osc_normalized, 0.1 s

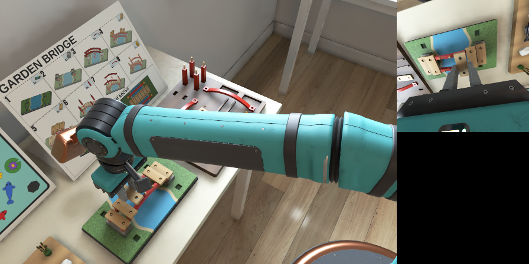R 711 24 103, 1 1 -100, 23 97 1, 23. Camera 427 311 786, 22 -58 -79, -93 -35 -1

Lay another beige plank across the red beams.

[0.000, 0.001, -0.005, 0.000, 0.000, 0.000, 1.00]
